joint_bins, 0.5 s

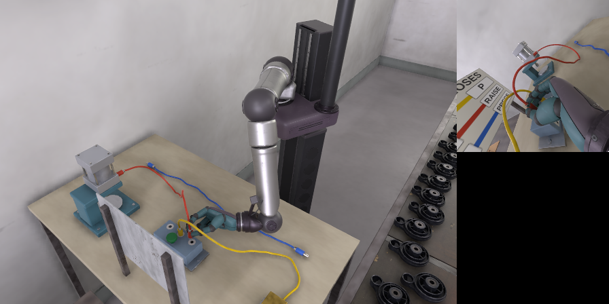R joints -48 82 12 75 72 -94 62, 556 335 96, 98 20 -6, 21 -98 4, 9, tips 15 33 124, 23 56 125, 5 59 124, -10 43 56, -22 42 51. Torso joints 766. Base. Camera 736 955 861, -35 -72 -60, -90 45 -1

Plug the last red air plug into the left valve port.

128 131 128 126 127 129 132 0 127 128 127 128 128 128 128 128 128 128 128 128 128 128 128 128 128 128 128
